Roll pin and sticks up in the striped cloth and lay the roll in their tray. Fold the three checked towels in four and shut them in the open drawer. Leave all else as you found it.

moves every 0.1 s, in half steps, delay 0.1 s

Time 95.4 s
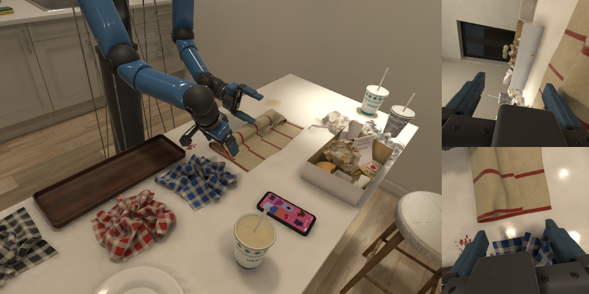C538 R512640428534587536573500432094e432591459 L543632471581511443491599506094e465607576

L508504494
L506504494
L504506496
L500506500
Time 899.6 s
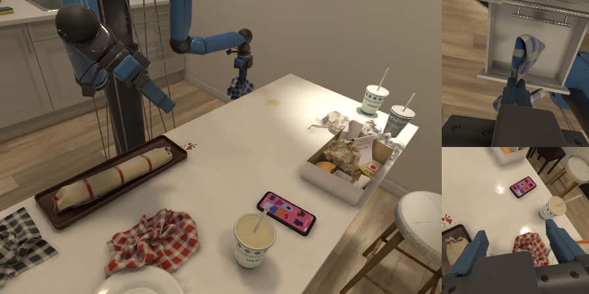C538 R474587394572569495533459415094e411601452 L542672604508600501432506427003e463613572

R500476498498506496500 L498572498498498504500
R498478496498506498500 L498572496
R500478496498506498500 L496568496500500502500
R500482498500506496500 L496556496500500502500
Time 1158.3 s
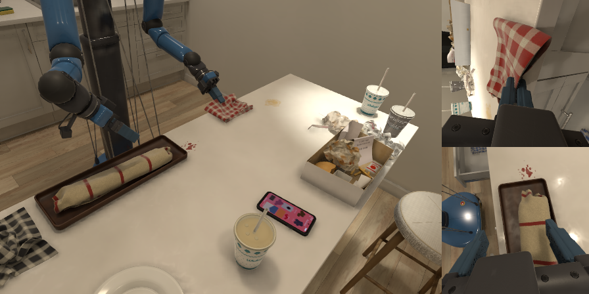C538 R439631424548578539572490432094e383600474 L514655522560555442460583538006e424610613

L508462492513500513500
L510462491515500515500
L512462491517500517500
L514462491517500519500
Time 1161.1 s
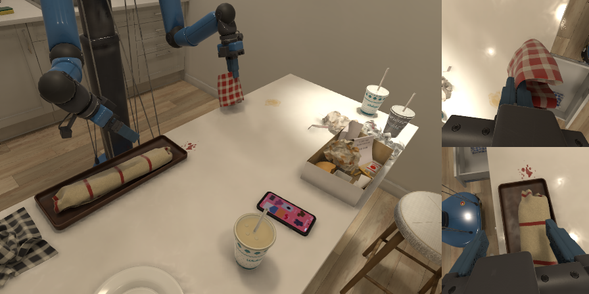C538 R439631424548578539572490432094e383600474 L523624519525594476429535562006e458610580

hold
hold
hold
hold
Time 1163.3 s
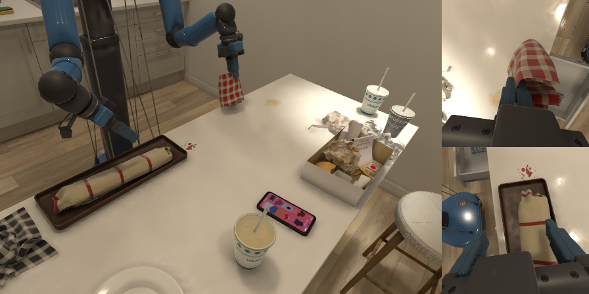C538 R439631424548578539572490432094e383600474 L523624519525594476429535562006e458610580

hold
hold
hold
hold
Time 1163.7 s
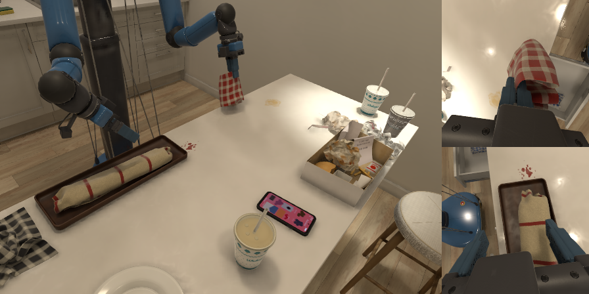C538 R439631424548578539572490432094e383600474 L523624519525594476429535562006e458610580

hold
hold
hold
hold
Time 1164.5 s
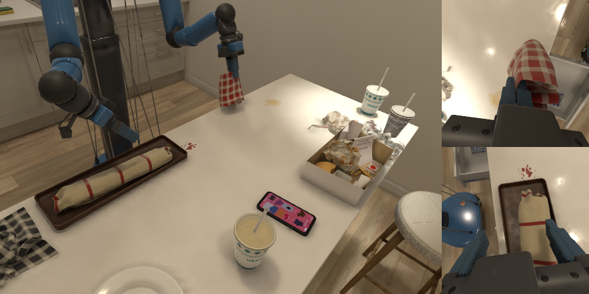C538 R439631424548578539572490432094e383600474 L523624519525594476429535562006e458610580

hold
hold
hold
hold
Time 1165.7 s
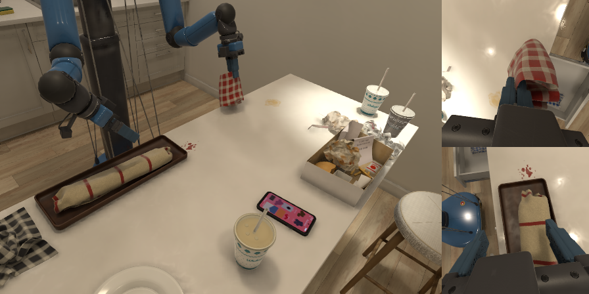C538 R439631424548578539572490432094e383600474 L523624519525594476429535562006e458610580

hold
hold
hold
hold
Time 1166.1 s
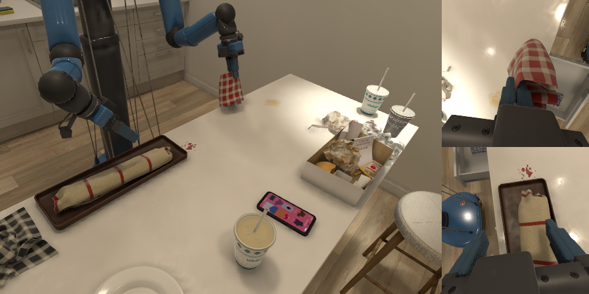C538 R439631424548578539572490432094e383600474 L523624519525594476429535562006e458610580

hold
hold
hold
hold
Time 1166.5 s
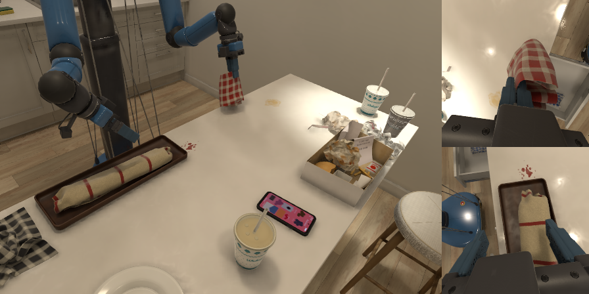C538 R439631424548578539572490432094e383600474 L523624519525594476429535562006e458610580

hold
hold
hold
hold
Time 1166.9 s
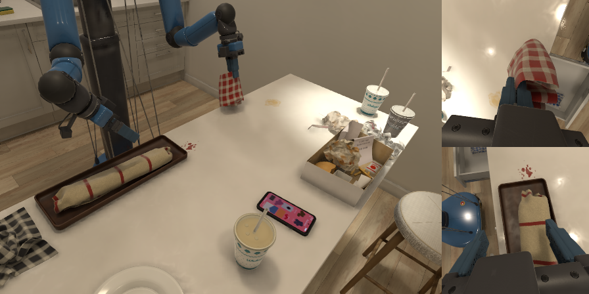C538 R439631424548578539572490432094e383600474 L523624519525594476429535562006e458610580

hold
hold
hold
hold
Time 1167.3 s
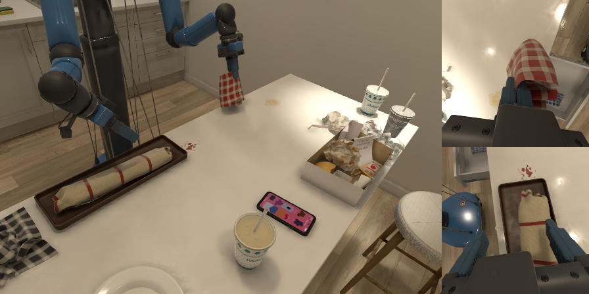C538 R439631424548578539572490432094e383600474 L523624519525594476429535562006e458610580

hold
hold
hold
hold
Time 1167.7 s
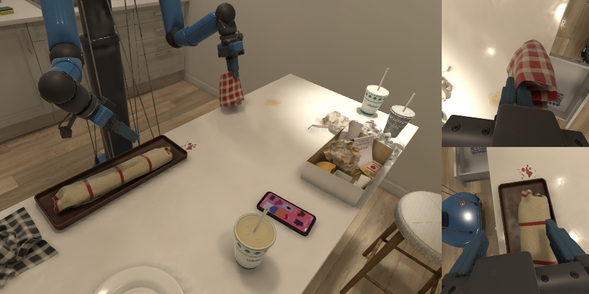C538 R439631424548578539572490432094e383600474 L523624519525594476429535562006e458610580

hold
hold
hold
hold
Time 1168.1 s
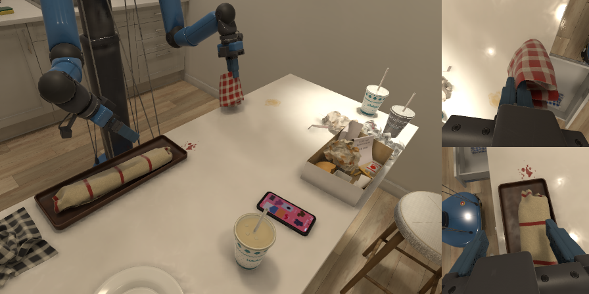C538 R439631424548578539572490432094e383600474 L523624519525594476429535562006e458610580

hold
hold
hold
hold
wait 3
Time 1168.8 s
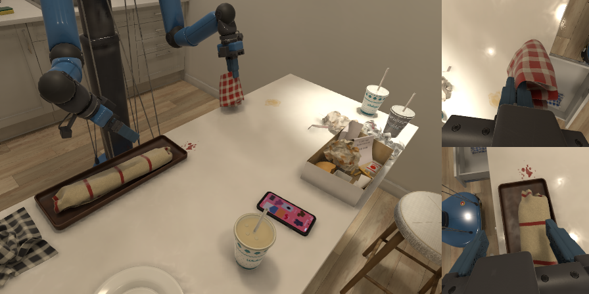C538 R439631424548578539572490432094e383600474 L523624519525594476429535562006e458610580

hold
hold
hold
hold
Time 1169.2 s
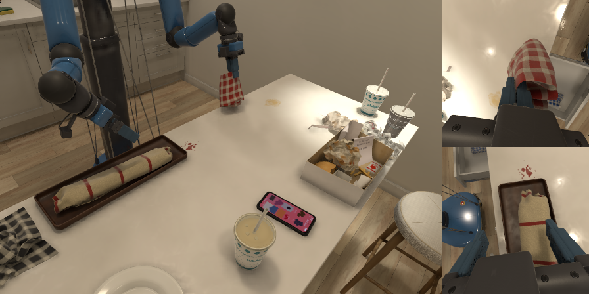C538 R439631424548578539572490432094e383600474 L523624519525594476429535562006e458610580

hold
hold
R500492500498502498500 L503500518500494500500
R502484498498504498500 L508500538498486502500
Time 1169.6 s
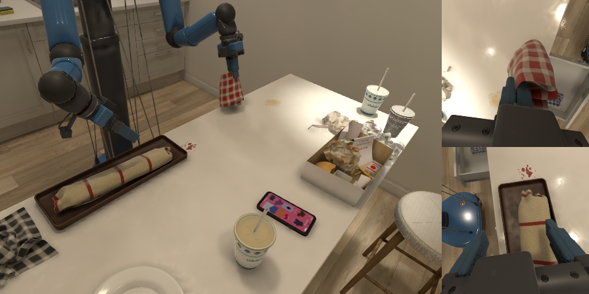C538 R439631424548578539572489431094e383600475 L523624520525594476429535561006e457610581

R502476496496508498500 L511502555498478504500
R502470496494510496500 L516502571498472504500
R502468496492508494500 L516504577498470504500
R504466494492508494500 L514504575498468504500
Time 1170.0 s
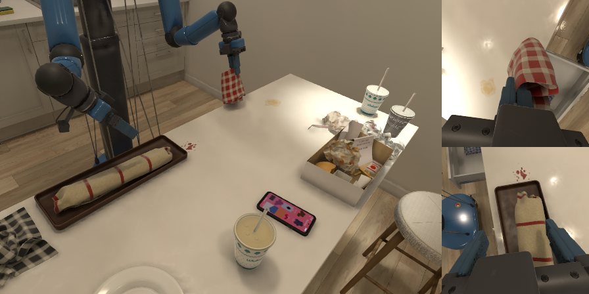C538 R440625423552579533567485428094e382601476 L526625533527594479418534547006e455611587

R504466494492510496500 L514506573500468504500
R502468494494510496500 L514506571500468504500
R502468494494508496500 L514508571498470506500
R504468494492508496500 L514510569498470506500
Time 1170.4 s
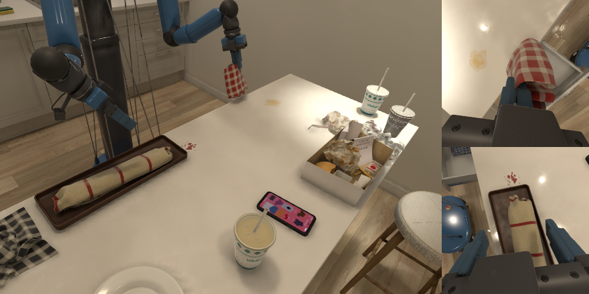C538 R440618422557579524562479424094e381602477 L529626549528595484408531526006e452612591

R504466494492510496500 L512514569498468506500
R504466494494510494500 L510518572500468506500
R502468494494508494500 L510522572500470506500
R502468494492508496500 L510524570498470506500
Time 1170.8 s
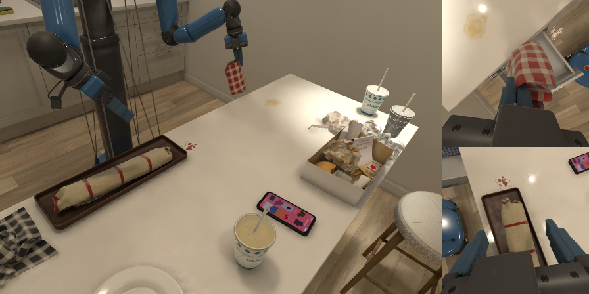C538 R441611420561578516555472421094e381602478 L531630565526596489404527503006e450612594

R502466494494510496500 L510528566498468506500
R504466494494510496500 L509532564500468506500
R504466494496508494500 L509536560498470506500
R502466496496508494500 L509536558498470506500
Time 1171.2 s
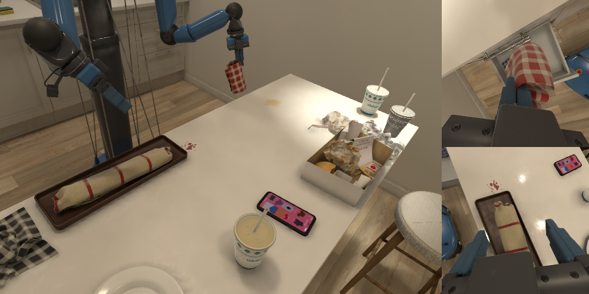C538 R442603419564577507549467419094e381602477 L534636579524597494405522479006e448612596

R502468496496508496500 L511538551500470506500
R502468496498508496500 L510540545500470508500
R502466494498508494500 L510548542499470510500
R502466494496510494500 L510556540499472512500
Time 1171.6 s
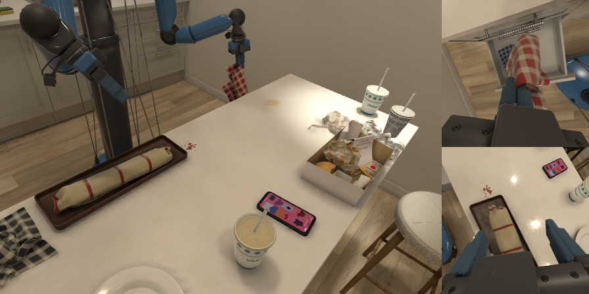C538 R442596418567574501542463417094e381601476 L536645590519598498411516458006e449612596

R502468496496510494500 L510564538501474512500
R502468496498508496500 L510568536501474512500
R502466494498508496500 L508570528499472512500
R502466494496508494500 L505572522499474512500
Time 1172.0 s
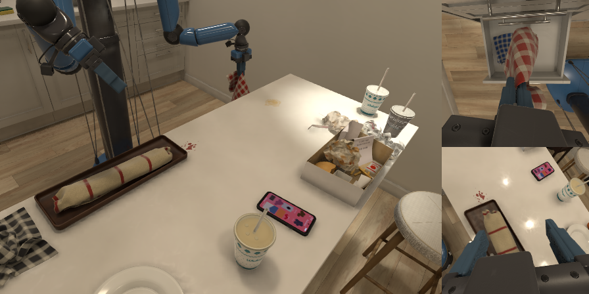C538 R442589416569572494535460416094e382600475 L538660598509600500420507440006e454612597

R502466496496508494500 L505572514498480506500
R502466496498508496500 L504570508498486502500
R502466494498510496500 L504570504500492500500
R502468494496510494500 L502568502500494498500
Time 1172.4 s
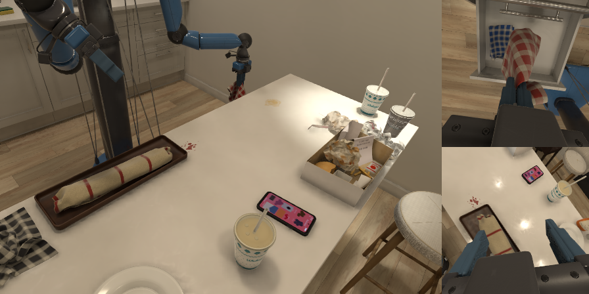C538 R443582415571569489529457415094e382600474 L539675601504600500429503430006e457611598

R502474496496506496500 L500556500498494498500
R500480498498504498500 L500540500
L500520500
R500496500 L500506500
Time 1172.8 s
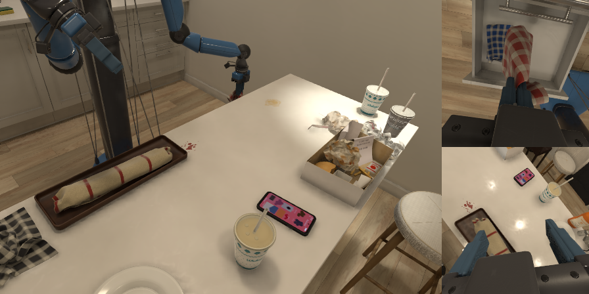C538 R443576414572567483523454414094e383599472 L539687601505600499431503427006e459611598

hold
hold
hold
hold
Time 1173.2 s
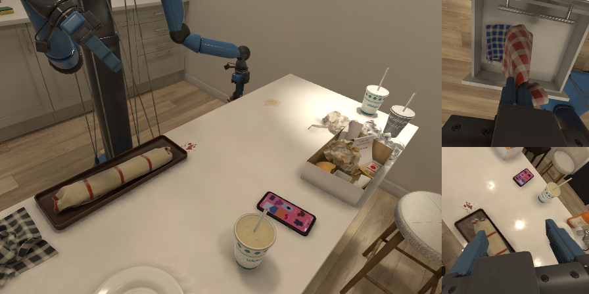C538 R443576414572567483523454414094e383598472 L539688601505600499431503427006e459611598

R498504500 L500502500
R498512500e498514502 L500512500e498512500
R500524500e500526500 L500522500e498526500
R500532500e500536500 L500530500e496536500
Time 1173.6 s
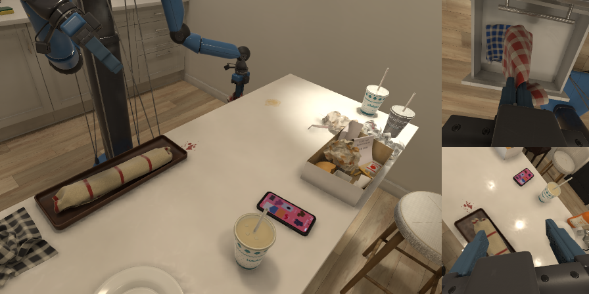C538 R443578414572567483523454414094e383601472 L539690601505600499431503427006e459613598

R500540500e500540502 L500540500e498540500
R500548500e498546506 L500550500e500542500
R500552500e496548508 L500552500e502542500
R500546500e498544504 L500544500e500540500
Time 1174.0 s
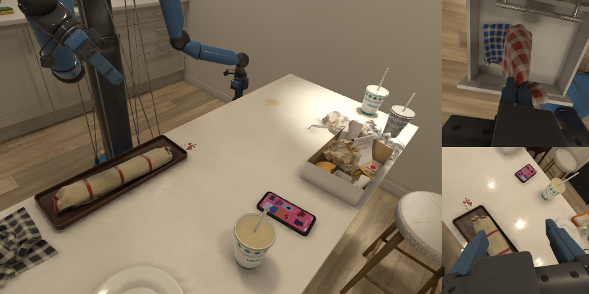C538 R443588414572567483523454414094e383611473 L539700601505600499431503427006e459622598

R500540500e500542502 L500540500e498540500
R500538500e500540500 L500540500e498540500
R500538500e500540500 L500538500e498540500
R500538500e500540500 L500538500e498540500
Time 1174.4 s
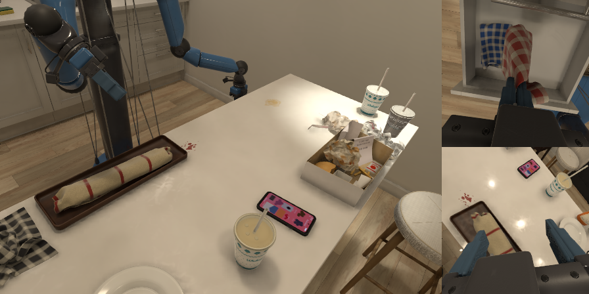C538 R443598414572567483523454414094e383620473 L539710601505600499431503427006e459631598

R500538500e500540500 L500538500e498540500
R498540500e498542502 L500540502e498540500
R498538502e500542500 L500538502e498542500
R500538502e500542500 L500538500e498542500
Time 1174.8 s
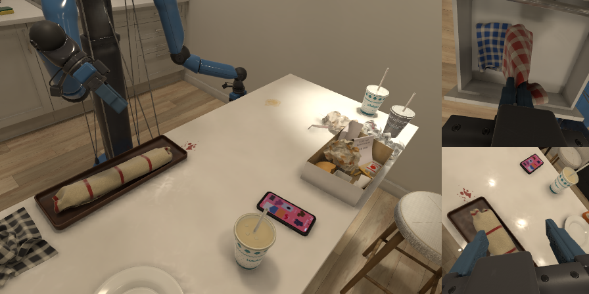C538 R443607414572567483523454414094e383629473 L539718601505600499431503427006e459640598

R500540500e500542500 L500540500e498542500
R500540500e500542500 L500542500e498542500
R500542500e498542502 L500542500e498542500
R500540500e500542502 L500540500e498540500
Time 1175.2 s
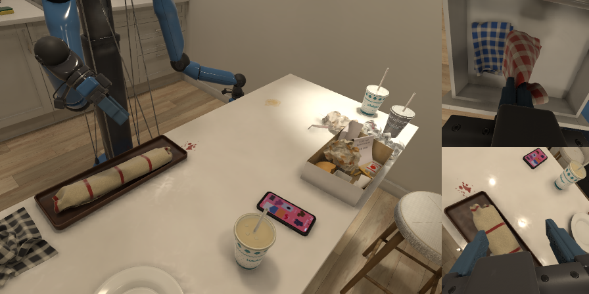C538 R443615414572567483523454414094e383638473 L540728601505600499431503427006e459650598

R500538500e500540500 L500538500e498540500
R500540500e500540500 L500540500e498540500
R500540500e498542502 L500540500e498540500
R500538500e500540500 L500538500e498540500
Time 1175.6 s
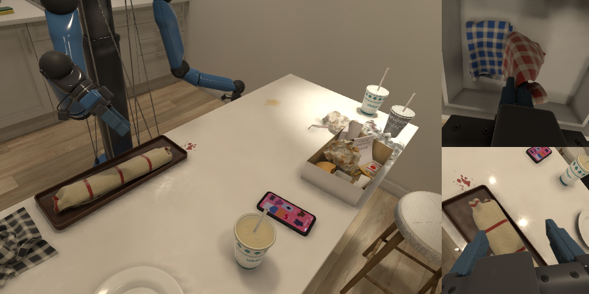C538 R443625414572567483523454414094e383647473 L539737601505600499431503427006e459659598

R500532500e500538496 L500532500e496540500
R498524500e502532494 L500524500e494538500
R498512500e502518496 L500512500e496522500
hold
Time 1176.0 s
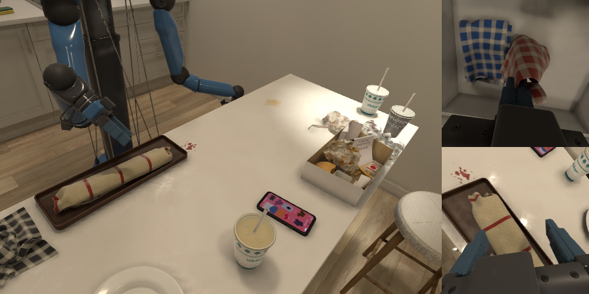C538 R443631414572567483523454414094e383654472 L540743601505600499431503427006e459666598

hold
hold
hold
hold
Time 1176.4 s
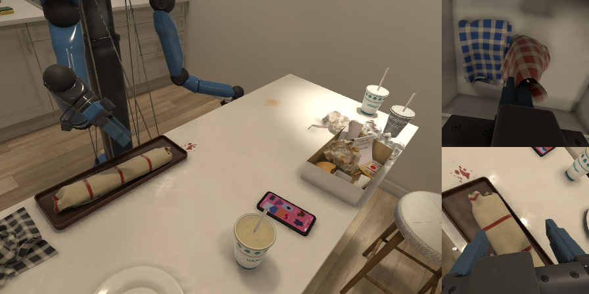C538 R443631414572567483523454414094e383653472 L539743601505600499431503427006e459666598

hold
hold
hold
hold
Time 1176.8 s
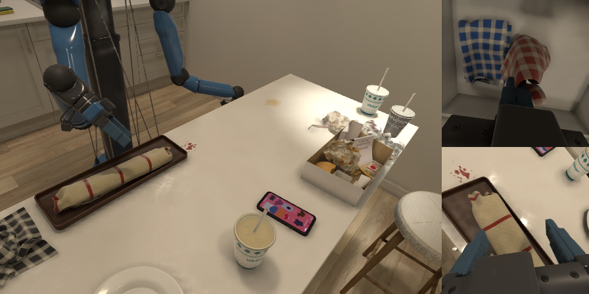C538 R443631414572567483523454414094e383653472 L539743601505600499431503427006e459666598

hold
hold
hold
hold
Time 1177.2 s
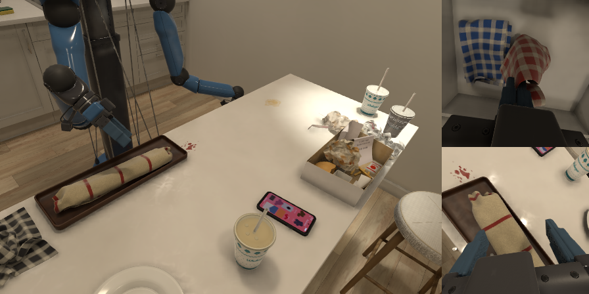C538 R443631414572567483523454414094e383653472 L540743601505600499431503427006e459666598

hold
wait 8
R502488498498502498500 L494496494
R504476496494504494500 L485492487
R506466494490504493500 L475490479498500500500
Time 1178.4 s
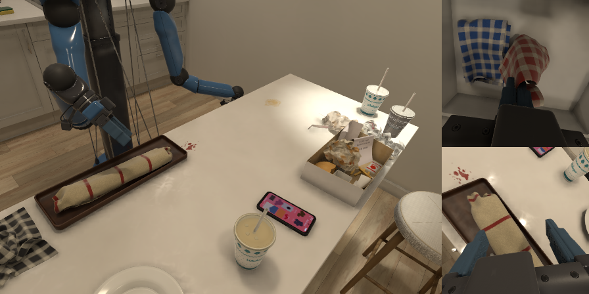C538 R443629414573565480521451415094e383653472 L538742600505600499431503427006e457666597

R506458494488506493500 L471488474496500502500
R506452492486506493500 L471488474
R505452490486506493500 L473492475498500502500
R508452492485506491500 L475496475498500502500
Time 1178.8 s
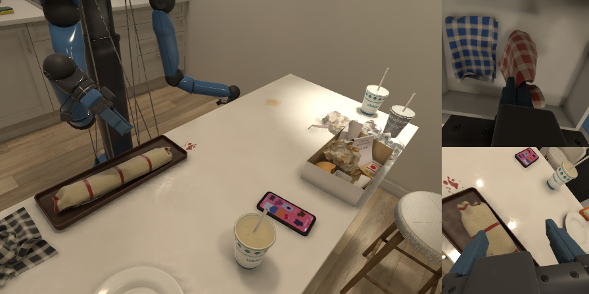C538 R445619412576559471514442420094e385651470 L532740594504600498431501427006e451667597

R508452492485508491500 L477498475498500502500
R506452492486508493500 L479500477
R506450492486506493500 L481502479
R506452492487506491500 L481502479
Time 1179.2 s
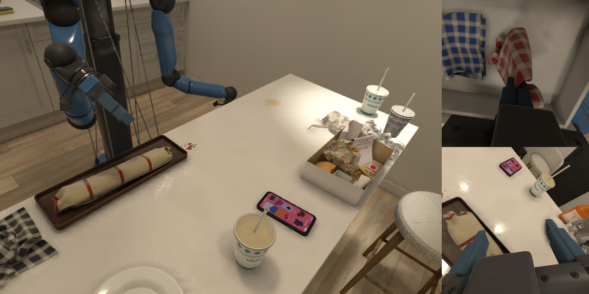C538 R446608410577550461506433426094e387649467 L527740589503600497431500427006e447668596

R506452492487506491500 L481502481
R506450492485506491500 L483502483
R506454492486506493500 L485504485
R506462494488506495500 L487506487
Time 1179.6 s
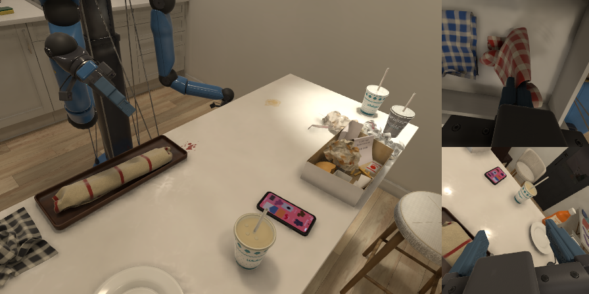C538 R447598408578541453498426433094e389647465 L523741585503600497431500427006e443668596

R504472496492504494500 L491504490
R502486498 L496502496
hold
hold
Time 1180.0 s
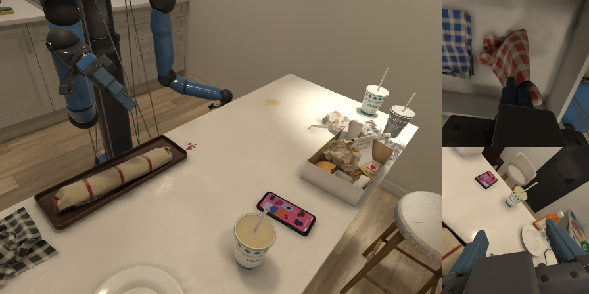C538 R448594408578537450495423436094e390646464 L522741584503600497431500427006e443668597

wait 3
R500500500
hold
hold
R500500500
R500504500 L500498500
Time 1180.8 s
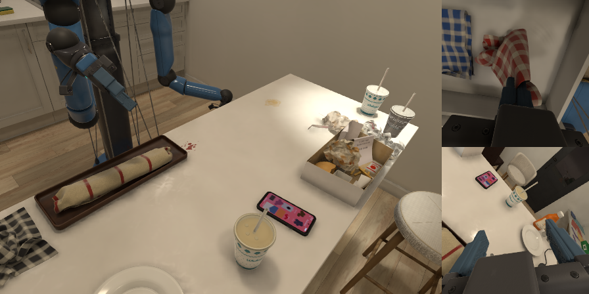C538 R448594408578537450495423436094e390646464 L522741584503600497431500427006e443668597

R500510500e500512500 Le496512500
R500516500e502518498 Le496520500
R500522500e502522498 Le496524500
R500524500e500526500 Le496526500
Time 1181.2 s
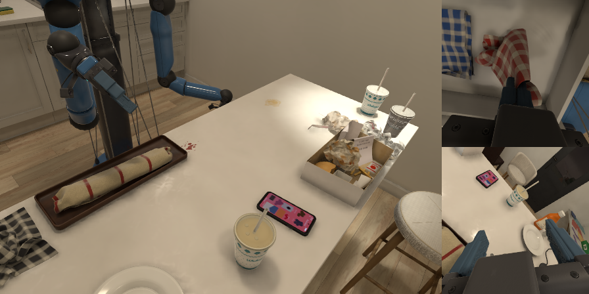C538 R448597407578537450495423436094e390650465 L522741584503600497431500427006e442671597

R500530500e500530500 L500498500e496532500
R500532500e500534500 Le496536500
R500536500e500538500 Le498538500
R500538500e500540500 Le498540500
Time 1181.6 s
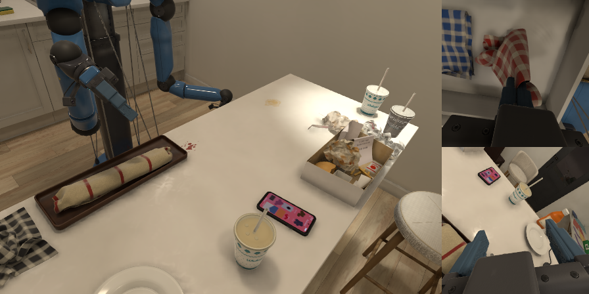C538 R448604407578537450495423436094e390657465 L522741584503600497431500427006e441679597

R500540500e500542500 Le500540500
R500542500e500542502 Le502540500
R498542502e500542502 Le502540500
R498540502e500542500 Le504540500
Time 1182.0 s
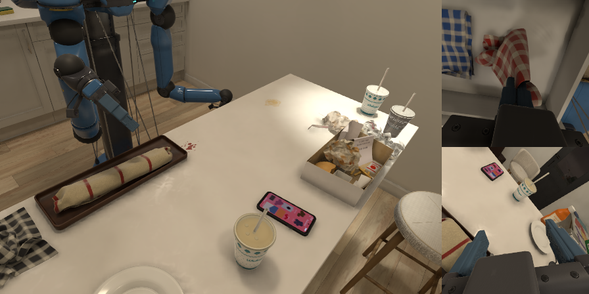C538 R448614407578537450495423436094e390667465 L522741584503600497431500427006e441688597

R500538500e500540500 Le504540500
R500538500e502538498 Le506540500
R500534500e502536496 L500500500e506540500
R500530500e502532498 Le506534500
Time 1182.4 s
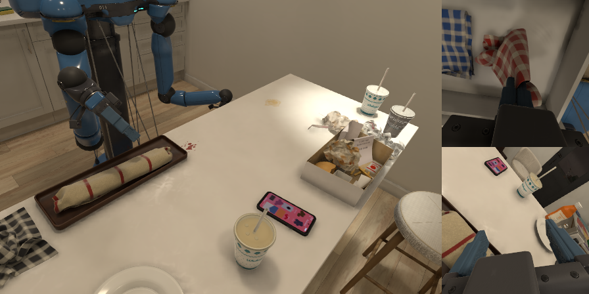C538 R448622408578537450495423436094e390675465 L522741584503600497431500427006e442697597

R500526500e500528500 Le506528500
R500522500e500524500 Le506522500
R500518500e500518500 L500502500e504518500
R500512500e500512500 Le502512500
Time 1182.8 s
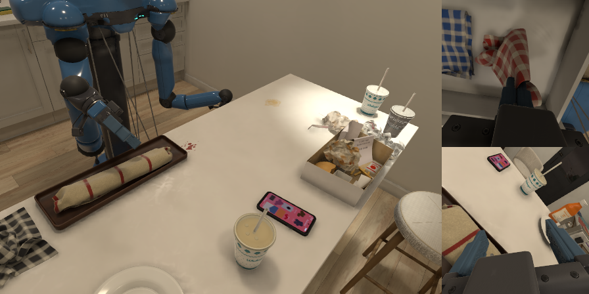C538 R448628407578537450495423436094e390680464 L522741584503600497431500427006e444702596

R498506500e500508500
hold
hold
hold
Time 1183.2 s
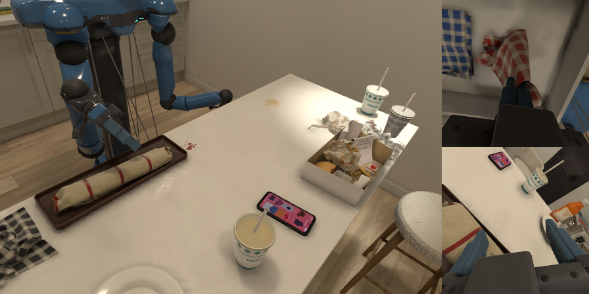C538 R448629407578537450495423436094e390681464 L522741584503600497431500427006e444703596

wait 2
R500494500e500494502 L500494500e498492500
R500486500e500486502 L500486500e498484500
R500478502e500480502 L500478500e498478500
R500474502e500474502 L498474500e498472500
